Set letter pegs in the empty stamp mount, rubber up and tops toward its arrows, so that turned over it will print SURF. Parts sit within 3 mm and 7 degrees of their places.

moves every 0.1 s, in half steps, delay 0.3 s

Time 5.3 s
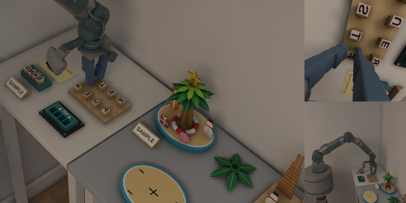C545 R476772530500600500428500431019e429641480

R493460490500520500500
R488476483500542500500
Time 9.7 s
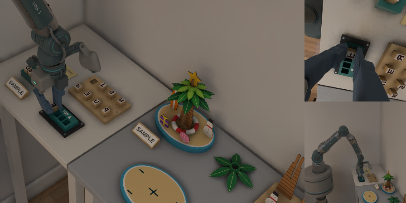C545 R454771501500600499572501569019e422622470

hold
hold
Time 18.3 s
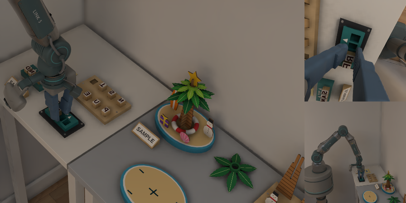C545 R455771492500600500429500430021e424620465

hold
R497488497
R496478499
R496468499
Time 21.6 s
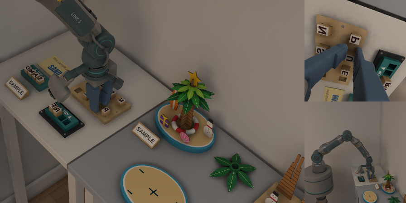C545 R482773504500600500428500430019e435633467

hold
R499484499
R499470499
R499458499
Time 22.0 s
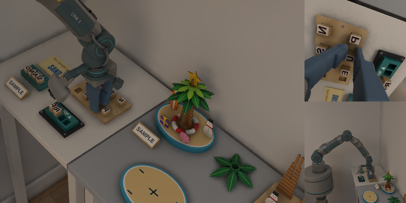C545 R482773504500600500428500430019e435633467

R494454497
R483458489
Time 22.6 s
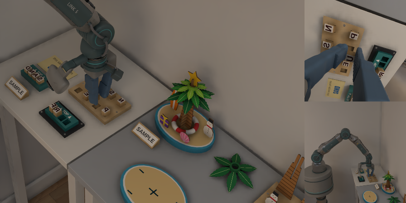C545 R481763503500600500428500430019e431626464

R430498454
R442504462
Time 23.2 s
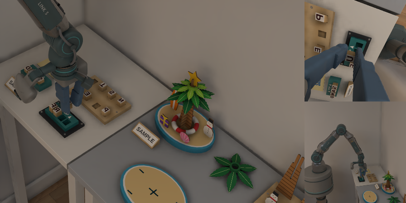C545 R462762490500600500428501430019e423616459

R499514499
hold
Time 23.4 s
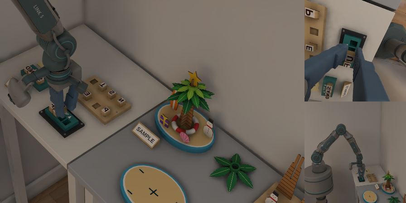C545 R459765488500600500428500430019e424617460

R499500499
hold
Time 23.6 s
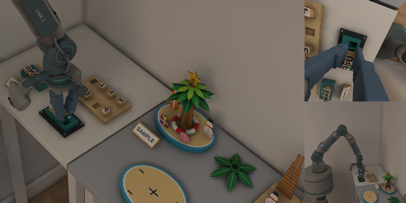C545 R459767488500600500428500430019e424618461

hold
R499502501
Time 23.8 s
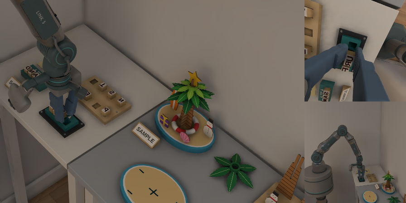C545 R459768488500600500428500430019e425618461

R499506501
R497508500
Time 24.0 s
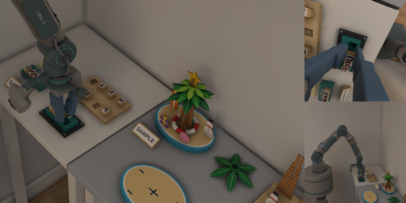C545 R459768488500600500428500430019e425618461

R497508500
R497510500
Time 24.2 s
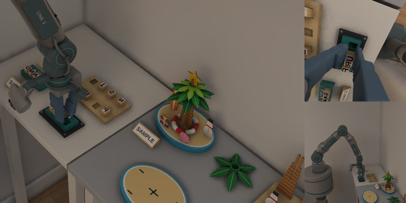C545 R459769488500600500428500430019e425619461

R499510499
R499508499
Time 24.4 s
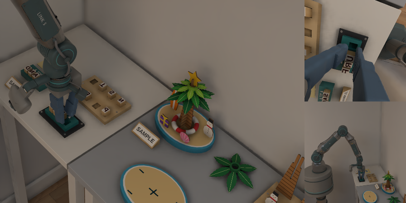C545 R459770488500600500428500430019e426620462

hold
hold
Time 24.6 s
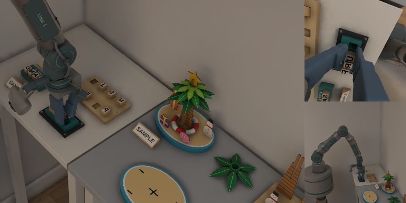C545 R459771488500600500428500430019e426620462

R499498499500500500500
hold
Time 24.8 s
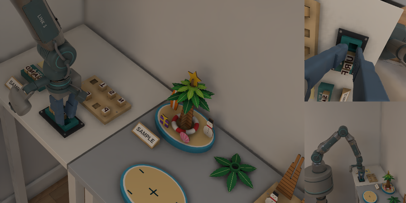C545 R459771488500600500428500430019e426621462

hold
hold
R499498499500500500510
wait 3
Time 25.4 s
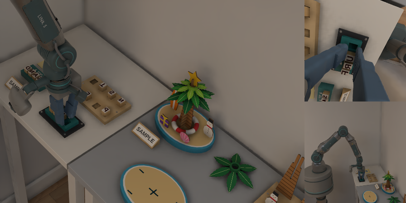C545 R459771488500600501428500430019e426621462

hold
hold
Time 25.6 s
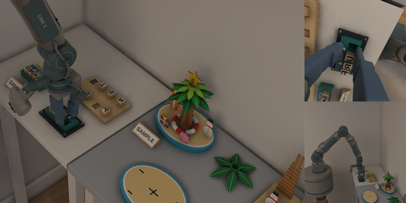C545 R459771488500600500428500430029e426621462

R499488499
R497478497
R497468497
R500464500
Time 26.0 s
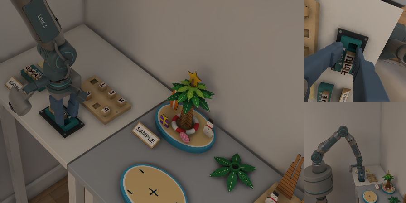C545 R459771488499600500428500430029e426621462

R514470511
R531482525
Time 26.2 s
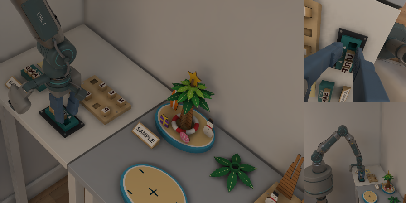C545 R459769488500600500428500430029e425619461

R553492541
R567498552
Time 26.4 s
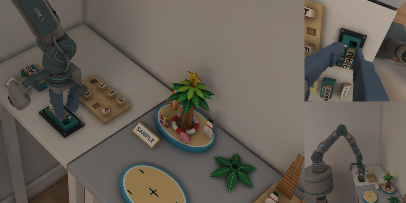C545 R460764489500600501428500430029e423616460

R577498559
R581498563
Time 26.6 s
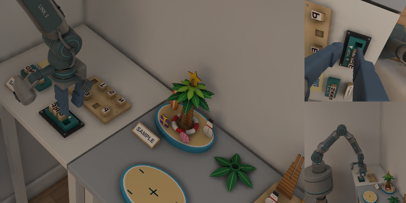C545 R464764492500600500428500430029e424617460

R580496561500500497500
R573498557
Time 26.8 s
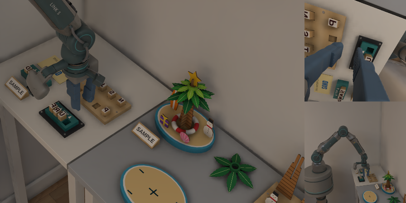C545 R474764500499600500428499430029e428623463

R557506544
R541514532
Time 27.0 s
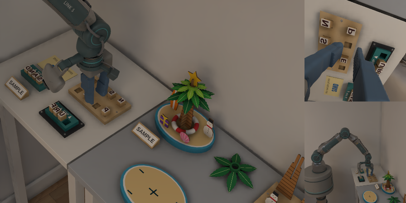C545 R481764505499600500428499430029e430626465

R520510517
R506502506
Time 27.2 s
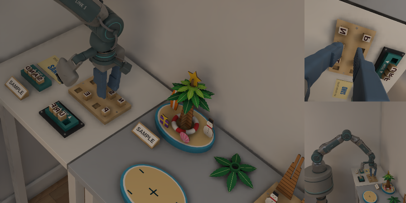C545 R488764511499600499428499430029e433632467

hold
hold
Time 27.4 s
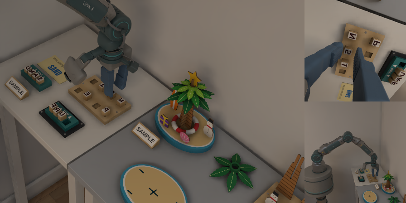C545 R492766514500600499428499430029e436637469

R497514500
R497528500
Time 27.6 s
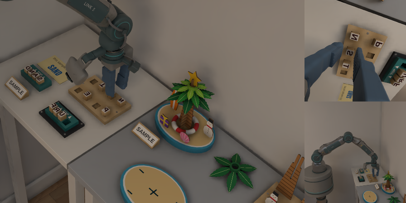C545 R492766514500600500428500430029e436637470

R497530500
R500520500
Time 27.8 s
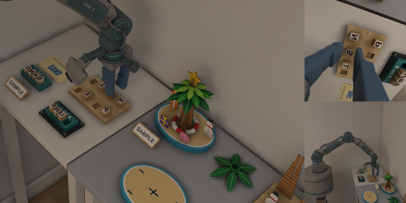C545 R492766514500600500428500430029e436637470

R500510500
R500504500
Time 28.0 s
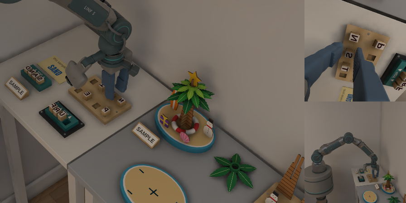C545 R492770514500600500428500430029e437640470

hold
hold
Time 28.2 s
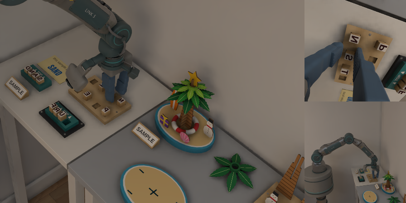C545 R492772514500600500428500430029e438641471

R497496500500500500471
hold
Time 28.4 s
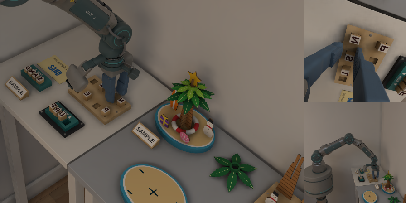C545 R493773514500600500428500430029e438642471

hold
hold
hold
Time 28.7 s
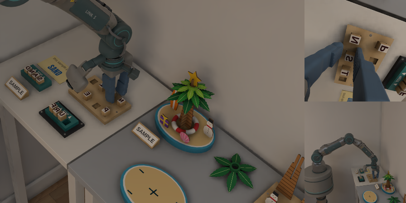C545 R493773514500600500428500430029e438642471

hold
hold
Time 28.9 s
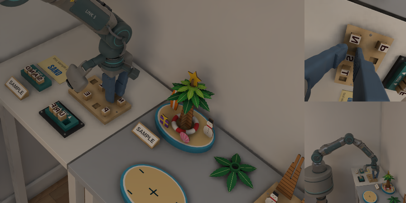C545 R492773514500600500428500430019e438642471

hold
R499484499
R499470499
R499456499
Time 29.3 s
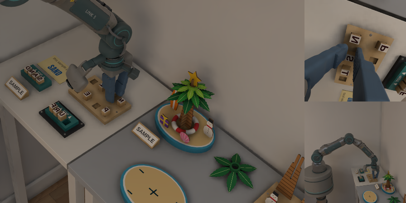C545 R492773514500600500428500430019e438642471

R496454496
R484460485
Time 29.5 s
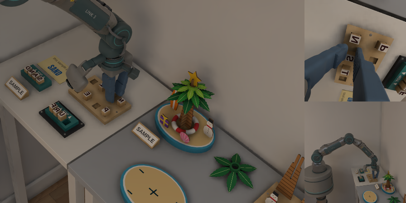C545 R493772514500600500428500430019e438641471

R467472471
R450484454
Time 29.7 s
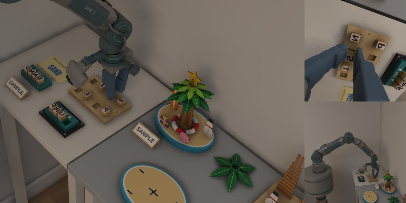C545 R493768514500600500428500430019e437639470

R437492438
R427498428
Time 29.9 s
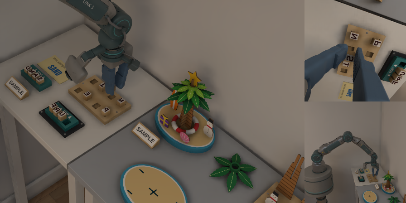C545 R491764513500600500428500430019e435635469

R425498426
R425498428
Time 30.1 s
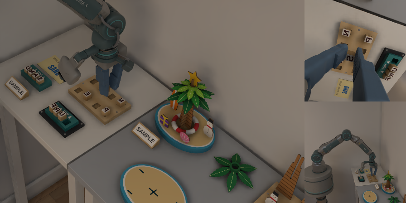C545 R487762508500600500428500430019e432630466

R430498434
R443504447
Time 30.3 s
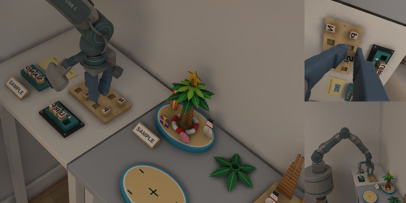C545 R479762501501600501428501430019e429624463

R460512461
R479522479
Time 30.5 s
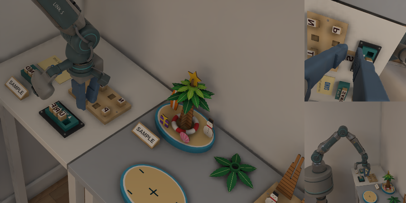C545 R471762493501600501428501430019e426619460

R493526493
R497522500
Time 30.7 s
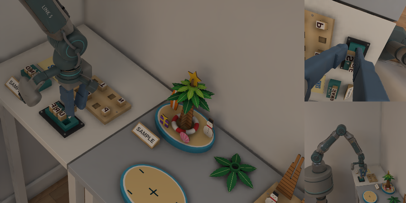C545 R465762487501600501428501430019e425616457

R497514500
hold
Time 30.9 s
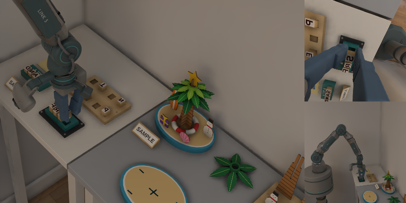C545 R463764485500600500428500430019e425616457

R499500499
hold
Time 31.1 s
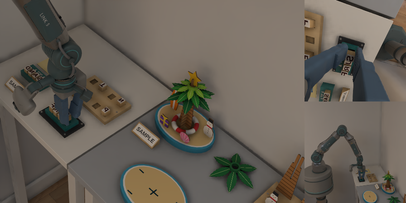C545 R463767485500600500428500430019e426618459

hold
R497502500
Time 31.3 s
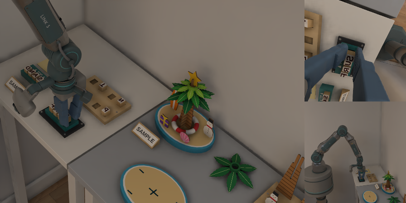C545 R462768485500600500428500430019e427619459

R497506500
R497508500
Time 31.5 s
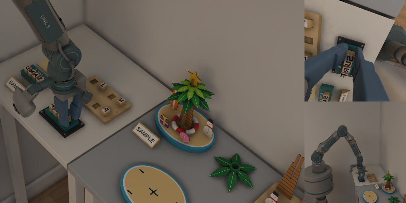C545 R463768485500600500428500430019e427619459

R497508500
R497510500
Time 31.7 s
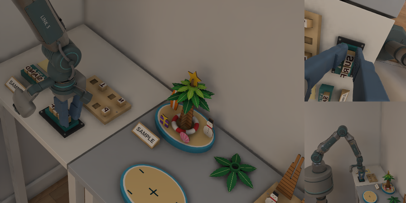C545 R462769485500600500428500430019e427619459

R499512499
hold
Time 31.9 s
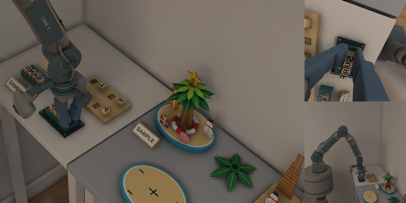C545 R462770485500600500428500430019e428620459

hold
hold
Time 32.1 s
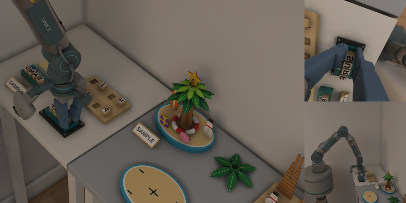C545 R462771485500600500428500430019e428620460

R499498499
hold
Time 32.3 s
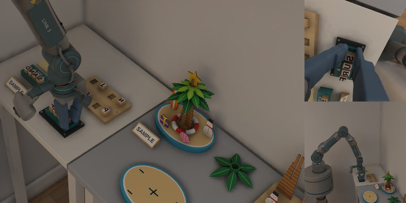C545 R462772485500600500428500430019e429621460

hold
hold
R499498499500500500510
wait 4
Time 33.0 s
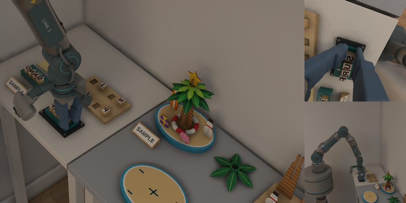C545 R462772485500600500428500430019e429621460

hold
R497488500
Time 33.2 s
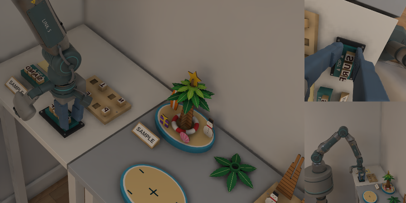C545 R462772485500600500428500430029e429621460

R497478497
R497468497
R497466500
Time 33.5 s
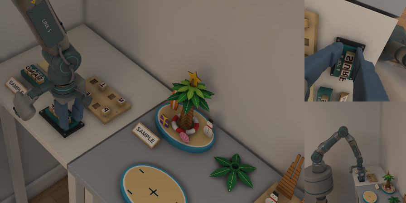C545 R462772485500600500428500430029e429621460

R496476513
R493490524
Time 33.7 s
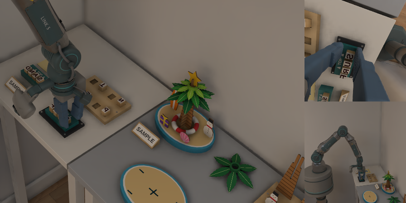C545 R462769484500600500428500430029e427619459

R493502527
R493508521
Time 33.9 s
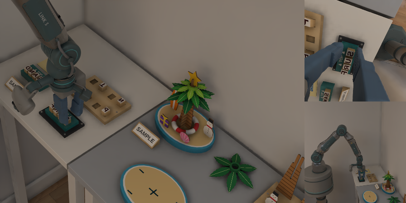C545 R462765485500600500428500430029e426617458

R496512510
R497516503
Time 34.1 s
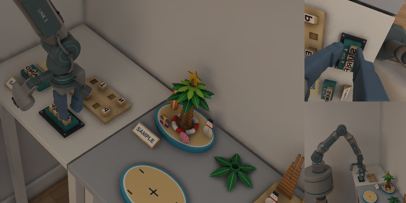C545 R462765488500600500428500430029e425617459

R499518499
R499524499
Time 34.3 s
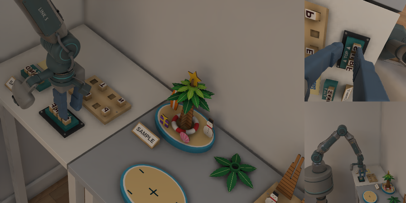C545 R461767490500600500428500430029e425618461

R499524499
hold
